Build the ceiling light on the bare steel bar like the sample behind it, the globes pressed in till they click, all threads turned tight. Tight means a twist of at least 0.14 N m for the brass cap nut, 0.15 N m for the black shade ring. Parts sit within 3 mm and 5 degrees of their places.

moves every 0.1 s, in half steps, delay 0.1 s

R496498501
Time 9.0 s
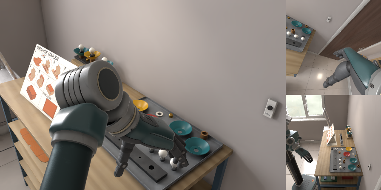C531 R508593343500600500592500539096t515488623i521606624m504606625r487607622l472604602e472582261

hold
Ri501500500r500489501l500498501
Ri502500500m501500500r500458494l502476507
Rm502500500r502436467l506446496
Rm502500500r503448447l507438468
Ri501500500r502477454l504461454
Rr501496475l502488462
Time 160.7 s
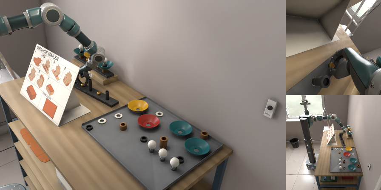C531 R421686589500600500407500536014t515533623i523562624m506560624r490543556l478542551e395578562

R496498499500562500500t501512496i499494498m500497499
R496498501501534499500t501504499i500498500m500498500
Rt501499500i500501500m500499500
Rt502499500i500502500m500500499
Rt501499500i500502500m500502499
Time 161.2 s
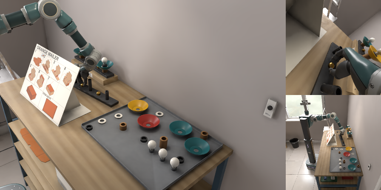C531 R420685589500600500428500569016t514531624i523563625m506561624r490543556l478542551e394572561

Rt501498500i500503500m500503500
Rt501497500i500503500m500504500
Ri500501500
Rt500497500i500501500m500502500r500499501l500499501
Ri500501500m500503501r500499502l500500503
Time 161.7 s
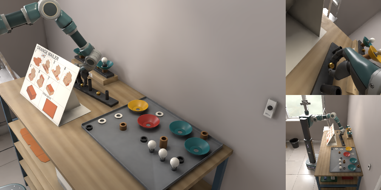C531 R420685589500600500428500569023t516528624i523566625m506566624r490543556l478542551e394572561

Rt500498500i500502500r500498506l500499504
Rt500498501i500502501m500503501r500499504l501497504
R497498497500496500500r500497504l501498505
R497498497500482500500r500498503l500500503
R499498499500464500500r500499503l500500503
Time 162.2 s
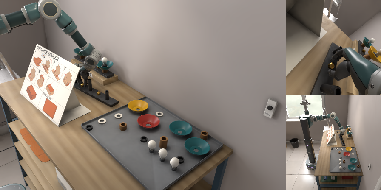C531 R420685589500600500426500568029t515525625i523569625m506569625r490540562l479539557e394572561

R499498499500440500500
R497498500500420500500i500501500r500500502
R497498500500410500500r500501501
R499498499500408500500r500501501
R499498496500408500500r500501501
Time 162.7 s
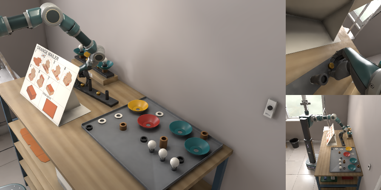C531 R420685589500600500400500510030t515524625i523569626m506569625r490540565l478539559e395579562

R499498496500412500500t500503500i500497500m501498501
R499496496500428500500t500504499i500498500m500499500
R499498496500450500500t501511498i500495499m500496499r500500499l501500499
R497498497500474500500t500502500i500499500m500499500r500500501l501500500
Rt500507498i500496499m500496499r500500499l500500499
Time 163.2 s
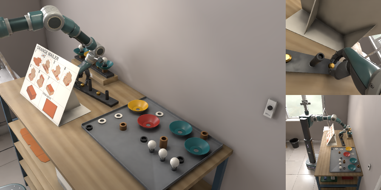C531 R421685589500600501414500449020t516531624i523566625m506567625r490540565l479539559e395583563

Rt499496501i500500501m500500501r500500501l500500501
hold
Rt499495501i500502500
Rt500498500
R497498497
R494498497
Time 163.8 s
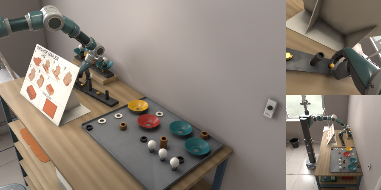C531 R420685589500600501415500448024t515527624i523566625m506566626r490540566l479539560e396584563

hold
hold
hold
R500500497t500505500i500496500m500494499
R501502496
R499502496m500495500
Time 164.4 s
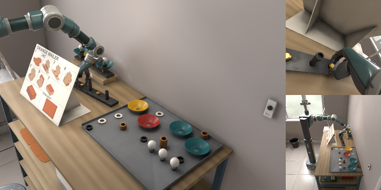C531 R420685589500600501415500448022t515528624i523566625m506565625r490540566l479539560e395583563

Rt500501500i500496500m500501500
Rt501506498i500498499m500497498r500500499
Rt502520493i499492497m500491495r500500497l500500498
Rt503525490i498490496m500487494l501500497
R499498496500502500500r500500497
R499498496500512500500m499488496r500500497l501501497
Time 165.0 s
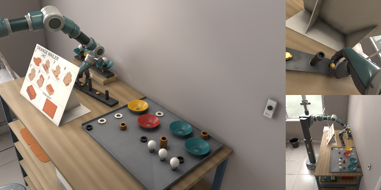C531 R420686589500600501415500448013t515533624i524561624m506562624r490540564l479539558e396584563

R497498494500524500500t502522492r500500497
R497498494500540500500t503525489i498489496m499487494r500500497l500500498
R497500494500554500500t504524491i499490497r500500497l500500498
R497500494500560500500t506527488i498489496m500486493l500500498
R499498496499562499500t507530486i498488495m500484492r500501497l500501498
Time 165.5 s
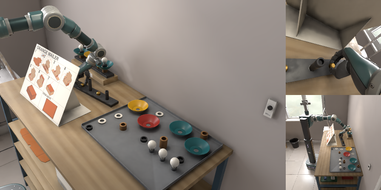C531 R421686589500600500404500473012t512534623i523559624m506561625r491540560l479540554e396583562

R499498496499562499500t509532485m499483492l500501498
R499498496500560500500m499482491
R499498496501548499500t512531486r499501499l500501499
R497498497501534499500
R497498497499518499500
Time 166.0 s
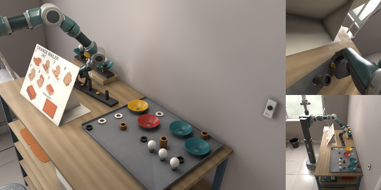C531 R420686588500600500403500524010t508535623i524558624m507563625r490541557l479541552e395579562

Rt515530486r500502499
R499498499500502500500
Rt516529486i497490496
hold
Rt517529486
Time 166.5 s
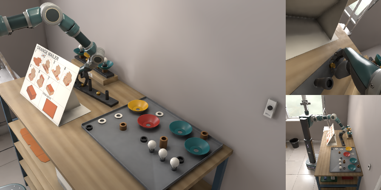C531 R420686588499600500405500532010t509535623i524558624m507563625r490543556l478542551e395578562

hold
hold
Rt517529486m498480490
hold
hold
Rt509516495i498494498m498490496
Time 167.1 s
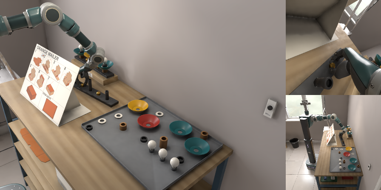C531 R420686588500600500405500532012t511534623i524559624m509563625r490543556l478542551e395578562

R499496496t499500500i500499500m499500500
Rt499499500i500500499m499501500
R499498499500494500500t500499500i500501500m500502500
R497498500501454499500t501499500i500502500m500502500
R497498500501410499500t501500500i499500500m500500499
R499498501500390500500t501498500i500502500m500502500
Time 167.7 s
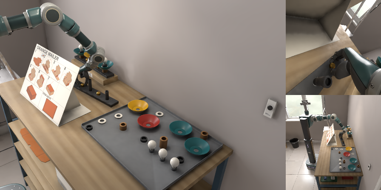C531 R420686588500600500402500519017t510532623i525561624m508566626r490543556l478542551e395579562

R499500501500394500500t500498499i500501500m500501500
R499498501500432500500i500500499
R497496500500474500500t500498500i499500500m500499500r500499501l500499501
Ri500499500
R497498497500500500500
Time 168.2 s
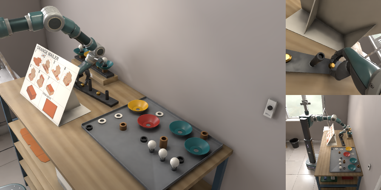C531 R421685589500600500413500451021t511529623i524563624m508567625r490542556l478541552e396584563

Rt504500501i499503501m499497500r500498509l501498508
R499500496t504503501m499495500
Ri499503501m499495500
Rt501504501m499499500
R499498496t501502500m499499499
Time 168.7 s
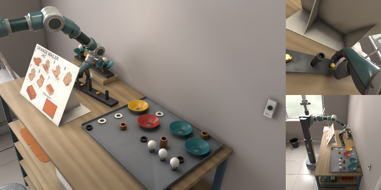C531 R421686589500600500413500451019t514530624i523566625m507563626r490540565l479539559e396584563

Rt501510497i500495498m499494497r500500499l500501499
Rt502516494i499492497m500490496r500500497l501500497
hold
R497498497500502500500t501516495i499494499m500489496r500500497l501500497
R497498497500508500500t501519493i499493498m499487495r500500497l501500497
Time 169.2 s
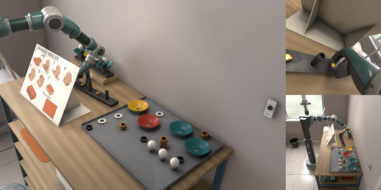C531 R421686589500600500413500451014t515533624i523562624m506563625r490540563l479539558e396584563

R499498496500518500500t501522491i499491498m499486494
R499498496500532500500r500500497l500500498
R499498496501542499500t501522491m499486494r500500497l500500498
R499498496501546499500l500500498
R497498497500546500500
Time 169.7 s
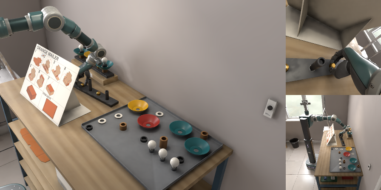C531 R421686588500600500404500471012t513534623i523560624m506563625r491540559l479539554e396583562

R499498499500546500500t506525489i499493497m500482492r499501498l500501499
R499498499500546500500t508529488i499492497m500480491l500501499
R497498497499536499500t509531485i498490496m500478489
R499498496500526497500r500502499l500501499
Rt510531485
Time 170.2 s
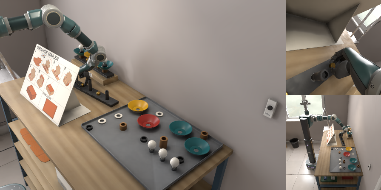C531 R421686589499600500400499509011t511535623i524559624m508563626r490541557l479540552e395581562

R501498496500504500500t510530486m493480491l500501499
R500498497t511530487i498492497r500501499
Rt512528487m495481491
Rt509521492i498494498m500485493r500501500
R496496496t503507498i499497499m501495498r500500501
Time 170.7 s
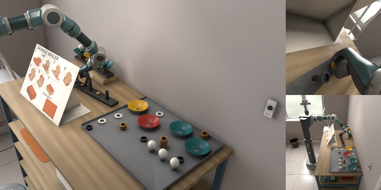C531 R421686588499600500401499515010t510536623i524559624m504562625r490543556l478541551e396580562

Rt499499500i499500500m501501500
Rt499499500i500501500m501502500r500499500
R497496497501496499500t500498500i500502500m501503500
R497498500501472499500t501498500i500502500m501503500
R497498500500444500500i500502500
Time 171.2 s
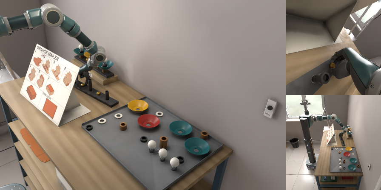C531 R421685588500600500401500512017t510532623i524561624m506566626r490542556l478541551e395580562

R499500501500430500500t500498500i500502500
R499498501500434500500i500500499
R497498500500458500500i500498500
R497498497t502498500i500500501m500499499r500499504l501498502
Ri500501501
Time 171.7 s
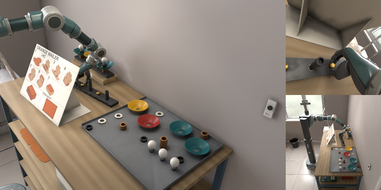C531 R421686589500600500406500465020t510530623i524563624m507567626r490542556l478541551e396584563

R497498497500500500500r500499504l501498502
Rt502499500i500502500r500499504l500501504
Rt503501501i499499501m499497500r500499506l500500507
R499498496t503503501i499497501m499495500
hold
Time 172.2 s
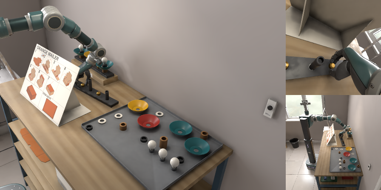C531 R421686589500600500407500464022t513528624i524564625m507566625r490540563l479540556e396584563

Rt501504500i500496500m500495500
Ri500497499m500498499
Rt502516495i499491497m500493497r500501498l500500498
Rt503528488i498486494m499487493r500500497
Rt504533484i497483493m499483492l501500497
R499498499500502500500t503525490i497487495m499487494r500500497l501501497
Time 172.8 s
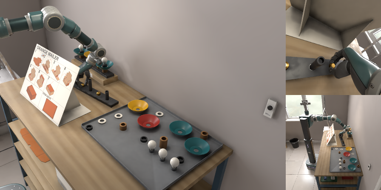C531 R421686588500600500407500464011t515534623i524559625m506562625r491540563l479539558e396584563

R499498499500510500500t502522492i497488496r500500497
R497498497501518499500l500500498
R499498499501530499500t503524490i498486495m500486494r500500497l500500498
R499500499500540500500t504526489m500485493l500500498
R499500499500546500500r500501497l500501498
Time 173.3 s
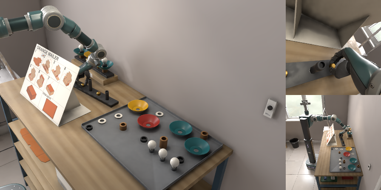C531 R421686588500600500401500484011t513534624i524557625m506563625r491540559l479540554e396583562

R497498497500548500500t506525490i498489496m499485494l500501498
R497498497500548500500t507523491i498491496m499486494r499501498l500501498
R497500497500546500500t508521492i498493497m499486494r499501499
R497500497500536497500t509519493i499495498m500487495r499501499l500501499
R499498496500526497500t510518494r500501499
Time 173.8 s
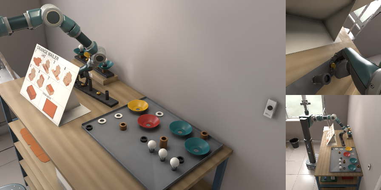C531 R421686588500600500403500523011t510534623i524556624m506564626r490541557l478541552e395579562

R497498497500514500500t511517494i499496498m499486494r500502499
Rm499487494
Rt505514495i499497499m499486494
Rt499518493i499495498m500484492
Rt498516494m500486494
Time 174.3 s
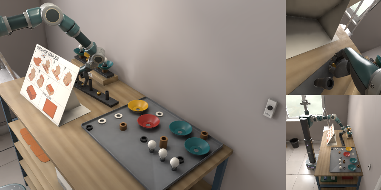C531 R421686588500600500404500529003t522540622i523554623m506562625r490543556l478542551e395578562

Rt497502500i500499500m500497499
R501496499t499493502i500501500m499506502
Rt500491502i500501500m500509503
Rt499491501i500505500m500508502r500499501l500500501
Rt497488501i500512501m500508500r500498503l501498503
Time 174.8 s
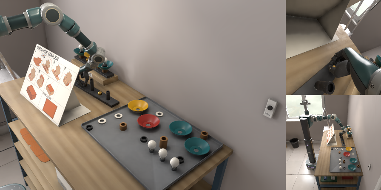C531 R421686588500600500404500529009t520536623i523556624m506564625r490543556l478542551e395578562

Rt496490501i500512501m500505500r500498506l501497504
Rt496492501i500509501r500500505l500499504
Rr500499503l500499503
R499496499i500502501r500500502l500500503
R499486499r500500502
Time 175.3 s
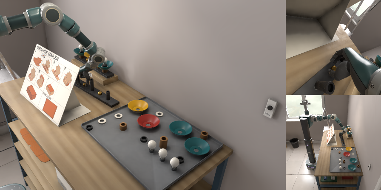C531 R421686588500600500404500529028t516525624i523568625m506569625r490541562l478540556e395578562

R497472497r500500502
R499448496500498500500r500500502l500500502
R500426492500494500500t499496500i500503500m500503500r500500502
R510414479497486500500t499492501i500508500m500508500r500500502
R519418463496476501500r500499501
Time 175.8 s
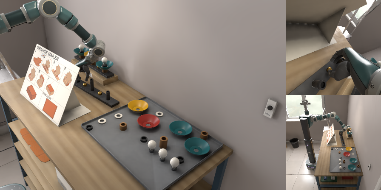C531 R422673587500600500403500526032t515523624i523570626m506571625r490541565l478539559e393570562

R533442443493460502500t500495500l501500500
R543470427490446502500
R549490414489438500500
R552496414489434497500
R551498424487432496500
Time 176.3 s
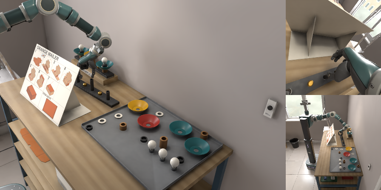C531 R432663569501600493401500483045t515517624i523577626m506577625r490540566l479539559e392567562

R553498440487430493500
R552500458489428492500
R552500472489428492500
R552500484490428490500
R552500492493428490500e488500519
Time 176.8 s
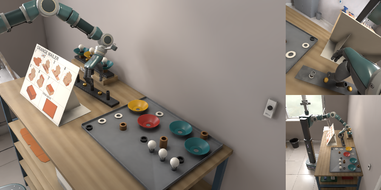C531 R447662557514598487431500427045t515517624i523577626m506577625r490540566l479539559e392570564

R550500503494428489500
R550502512496428487500
R550506523497428486500
R550508534500428486500
R549514550501430487500
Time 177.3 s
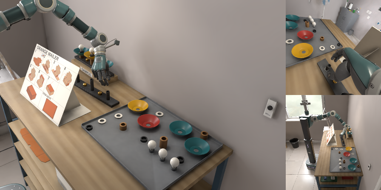C531 R462663560530595497490500401045t515517624i523577626m506577625r490540566l479539559e387566568

R549518567503430486500
R548524580504432487500
R544524584505436489500
R540522577507444490500
R532518565507454493500
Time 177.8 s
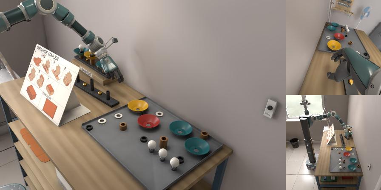C531 R475668580535592519549499413045t515517624i523577626m506577625r490540566l479539559e386569572

R522512543506468494500
R512506525504480496500
R503502511
hold
R499500499503500500500
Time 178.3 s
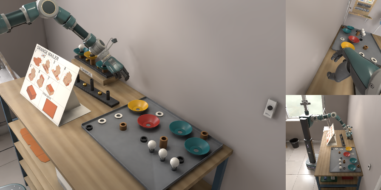C531 R480671589533590528566500425045t515517624i523577626m506577625r490540566l479539559e388573572

hold
R497498497
hold
hold
B497499500
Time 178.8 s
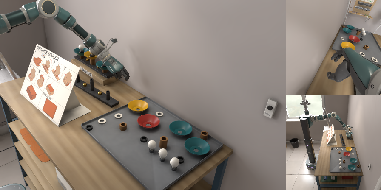C531 R480671589533590529566500425045t515517624i523577626m506577625r490540566l479539559e388573572

B491498500
B484496500
B477494500
B471492500
B466490500
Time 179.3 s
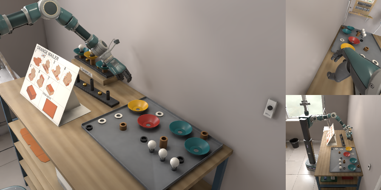C531 R485670584533590529566500425045t515517624i523577626m506577625r490540566l479539559e392574567

B461489499
B456487499
B451486500
B446485500
B443485500
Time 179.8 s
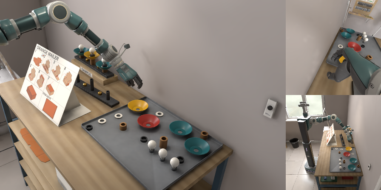C531 R501671566533590529566500425045t515517624i523577626m506577625r490540566l479539559e407573551

B440484500
B438483500
B435482500
B434482499
B434481499
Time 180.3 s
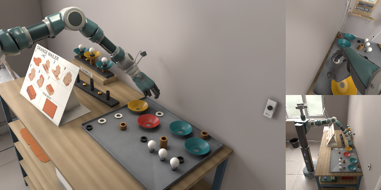C531 R523670541533590529566500425045t515517624i523577626m506577625r490540566l479539559e429573526

B434482499
B435482500
B436482500
B438482500
B440484500
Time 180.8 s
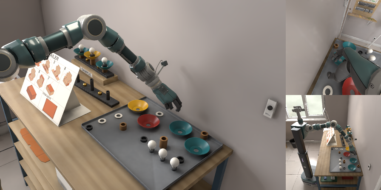C531 R548670514533590529566500425045t515517624i523577626m506577625r490540566l479539559e453573499

B443485500
B447486500
B452486500
B457488500
B462489500
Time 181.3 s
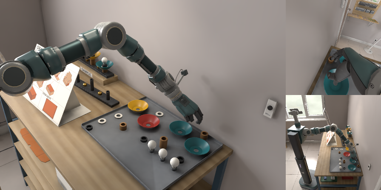C531 R567670491533590529566501425045t515517624i523577626m506577625r490540566l479539559e473573476

B467491500
B473492500
B479494500
R496498501 B486496500
B492498500
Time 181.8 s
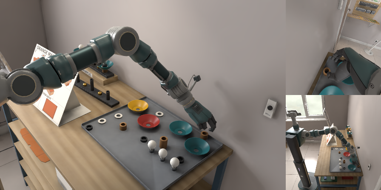C531 R578671480533590529566501425045t515517624i523577626m506577625r490540566l479539559e485573463

hold
hold
hold
hold
hold
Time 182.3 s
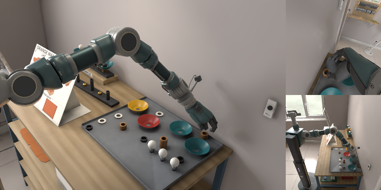C531 R578670480533590529566500425045t515517624i523577626m506577625r490540566l479539559e486573462

hold
R494504497
R491510497
R490522499
R487528499
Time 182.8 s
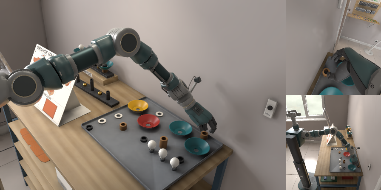C531 R578672479533590529566500425045t515517624i523577626m506577625r490540566l479539559e486574462

R489526497
R490516499
R494506500500498500500
hold
hold
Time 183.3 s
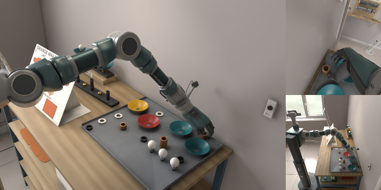C531 R576677480533590529566500425045t515517624i523577626m506577625r490540566l479539559e486577463

R497498497
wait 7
R496498499
hold
hold
hold
R503508506
R509518514
R514536517
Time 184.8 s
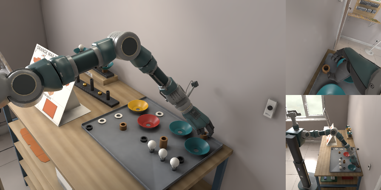C531 R576678480533590529567500425045t515517624i523577626m506577625r490540566l479539559e487578462

R514546517
R507542507
R500526500t500503500i500497500m500497500
R497510497t500509500i500491500m500492500
Rt500504500i500498500m500499500
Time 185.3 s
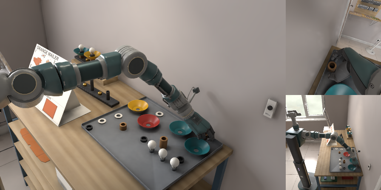C531 R580688484533590529566500425045t515517624i523577626m506577625r490540566l479539559e492590456

Rt501515497i500493498m500494498r500500498l500500499
Rt502526492i499487496m500487495r500500497l500500497
Rt500499500i500498500m500498500r500500501l500500501
Rt500498501m500499501r500500502l500500501
Rt501513497i499495499m500493498r500501500l501500500
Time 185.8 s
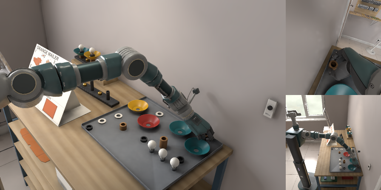C531 R580688484533590529566500425027t515528623i524568625m506571624r490540565l479539559e493590456

Rt503529489i498487496m500487495r500500497l500500497
Rt503532487i498485495m499485494l501500497
Rt503531487i498484495m499483494r500500497
Rr500500497l501501498
Rl500500498
